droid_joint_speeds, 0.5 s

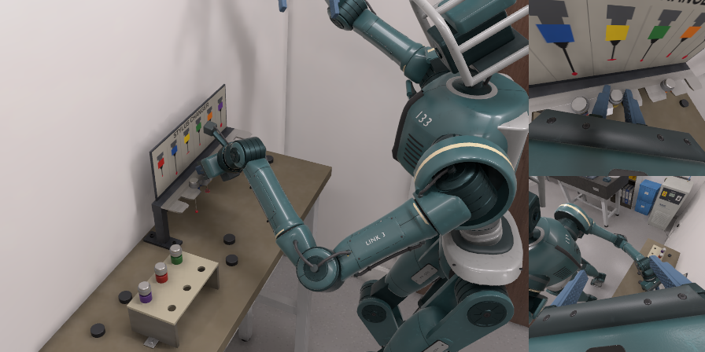R joints 110 32 -51 77 -42 99 -44, 377 -80 532, -21 77 -61, 89 41 21, 110. L joints 53 16 -46 92 -139 65 11, 605 -9 143, 60 -52 -61, -65 -76 1, 24. Torso joints 393. Base. Camera 285 1154 982, 12 -80 -59, -99 -15 1

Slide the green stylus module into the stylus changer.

[0.00, 0.00, 0.00, 0.00, 0.00, 0.00, 0.00, 0.00, 0.00, 0.00, 0.00, 0.00, 0.00, 0.00, 0.00, 0.60, 0.000, 0.000, 0.000, 0.000]
